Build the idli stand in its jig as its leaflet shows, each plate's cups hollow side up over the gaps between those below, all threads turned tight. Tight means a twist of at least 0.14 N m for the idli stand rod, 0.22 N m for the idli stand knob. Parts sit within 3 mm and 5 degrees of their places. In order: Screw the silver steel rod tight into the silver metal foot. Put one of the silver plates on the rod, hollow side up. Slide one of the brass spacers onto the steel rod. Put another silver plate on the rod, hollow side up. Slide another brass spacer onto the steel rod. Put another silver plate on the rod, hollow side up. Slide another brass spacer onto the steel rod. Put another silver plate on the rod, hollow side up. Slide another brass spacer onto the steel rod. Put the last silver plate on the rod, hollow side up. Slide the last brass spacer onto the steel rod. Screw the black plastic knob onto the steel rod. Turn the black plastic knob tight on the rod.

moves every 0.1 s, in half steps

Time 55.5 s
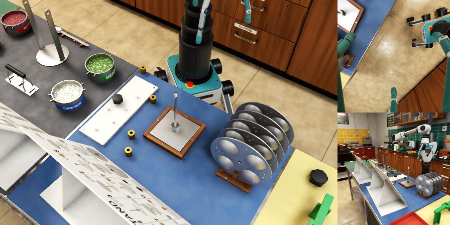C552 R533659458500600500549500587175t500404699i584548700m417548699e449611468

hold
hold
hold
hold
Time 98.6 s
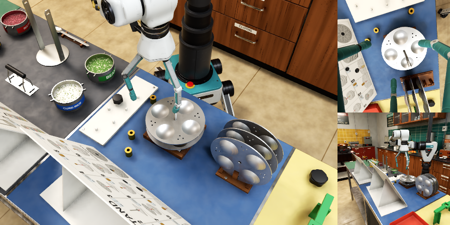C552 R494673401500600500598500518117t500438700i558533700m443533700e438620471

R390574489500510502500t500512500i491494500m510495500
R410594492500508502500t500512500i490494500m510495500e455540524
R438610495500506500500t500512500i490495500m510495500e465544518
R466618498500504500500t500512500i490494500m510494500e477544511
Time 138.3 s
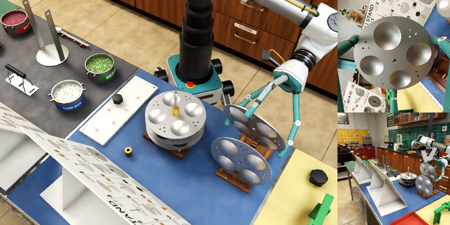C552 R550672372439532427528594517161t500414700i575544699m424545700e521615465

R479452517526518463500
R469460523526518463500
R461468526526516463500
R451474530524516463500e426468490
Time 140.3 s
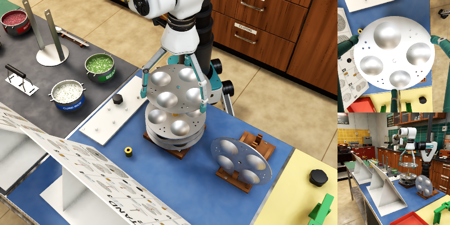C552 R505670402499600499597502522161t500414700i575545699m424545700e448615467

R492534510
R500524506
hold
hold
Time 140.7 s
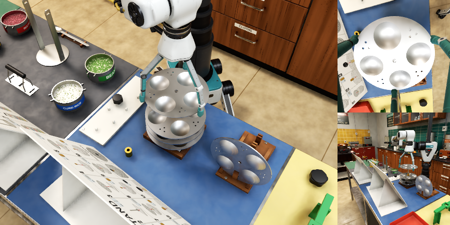C552 R505674403500600500598500522161t500414700i575545699m424545700e446618468

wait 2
R500498504500500498500
R500498504502500496500
R500498504
R500500504
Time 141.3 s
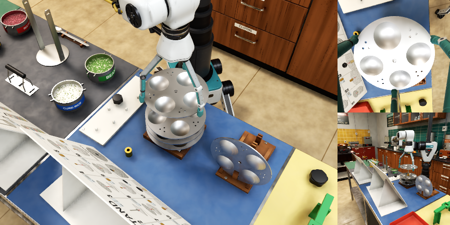C552 R505674403501600501598499522161t500414700i575545699m424545700e445619468

R502502504
R502504504
R502508504
R502508504t500537504i448469502m552471503
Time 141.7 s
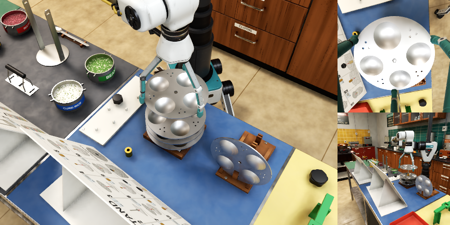C552 R505676403501600501598498522161t500414700i575545699m424545700e445619468

R502506504
hold
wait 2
R502498502
hold
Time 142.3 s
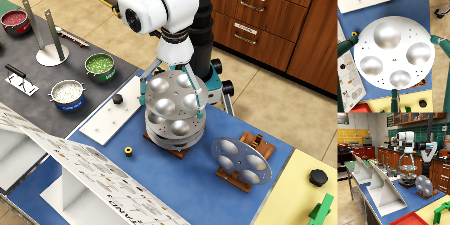C552 R505677403501600501598498522161t500414700i575545699m425546700e445620468

R502500502
R502502502
R502510502m551469503
R502516502
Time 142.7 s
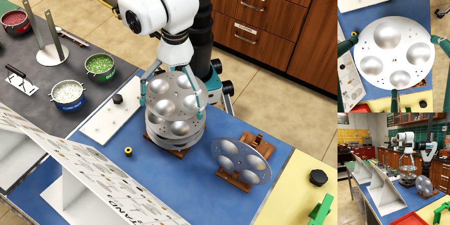C552 R505678403501600501598498522161t500414700i575545699m425545700e445620468

hold
R502506504
hold
hold
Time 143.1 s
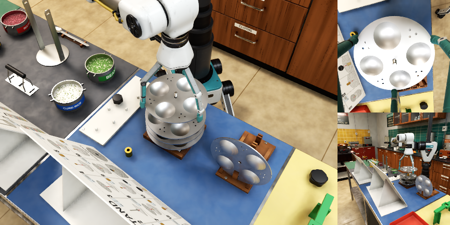C552 R505680403501600501598498522161t500414700i575545699m425545700e445621468

hold
hold
R502510504
R502526502
R500542502
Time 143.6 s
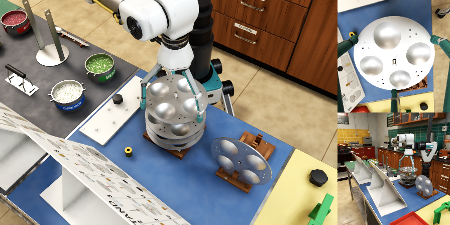C552 R505682403501600501598498522161t500414700i575545699m425545700e444622468

R500552502
R500548504
R502538504
R502522502
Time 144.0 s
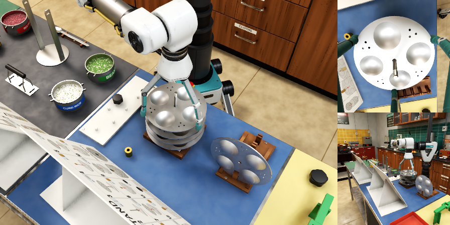C552 R505690403501600501598498522161t500414700i575544699m425545700e443626468

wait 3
Rt500519504i473485505m526485505
Rt500499500i500500501m500500501
Ri501500500m499500500
Rt500499500i501500500m499500500
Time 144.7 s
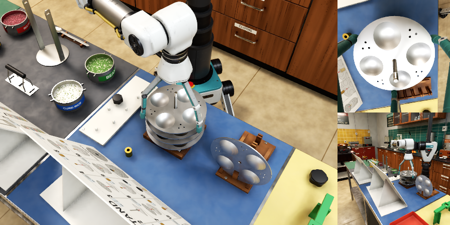C552 R505691403501600501598498522167t500411699i577546699m422546700e443626468

Rt500499500i501500500m499500500
Rt500498501i501501501m499501501
Rt500492501i506503501m496502501
Rt500494500i505502500m496501500
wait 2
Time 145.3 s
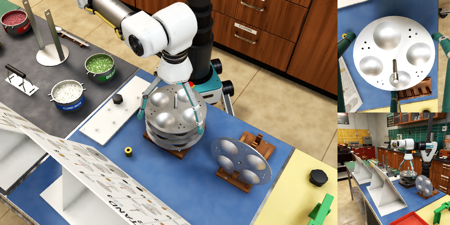C552 R505692403501600501598498522175t500404699i583549699m417548700e443626468

R502484504
R502460504e504482500
R502428504t500506500i495497500m505497500e508468500
R502396502500498500500t500511500i490494500m509495500e514456501
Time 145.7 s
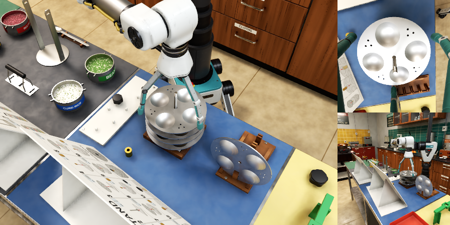C552 R505685403501600501598498522171t500408700i579546700m421546700e444624468

R488392495500492500500t500512500i490494500m510494500
R463416480500484502500t500512500i490494500m509495500
R436460465500478502500t500512500i490494500m509495500
R412508452498476502500t500511500i490494500m509495500
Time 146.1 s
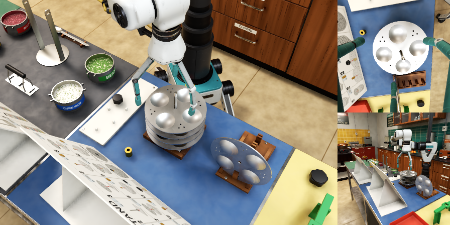C552 R500673400501600501596499529142t500424700i567539700m432539700e445618468

R401542445498474502500t500512500i490494500m509495500
R395560443498474502500t500512500i490494500m509495500
R397570443498474502500t500512500i490494500m509495500
R402582447498474502500t500512500i490494500m509494500
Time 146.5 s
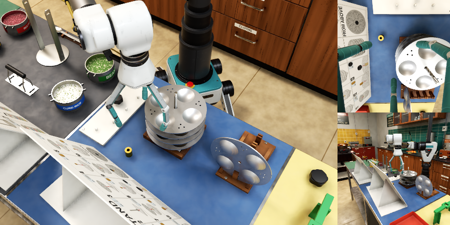C552 R483681390501600501590499543111t500440700i553531699m444532700e442622469

R422596458498476502500t500512500i490494500m510494500
R447610473498480502500t500512500i490494500m510494500
R471606487498484502500t500512500i490494500m510494500
R488588497t500512500i490494500m510494500
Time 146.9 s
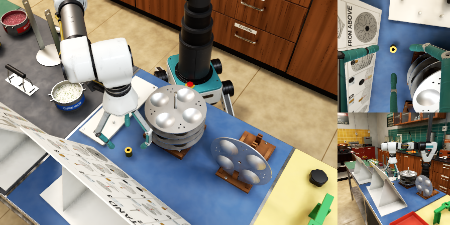C552 R472701384500600501584500554076t500459700i538522699m459523700e441630468

R496558502498494500500t500512500i490494500m510494500
Rt500512500i490494500m511494500
R502510504t500505500i490494500m511494500
Rt500506500i496498500m511494500
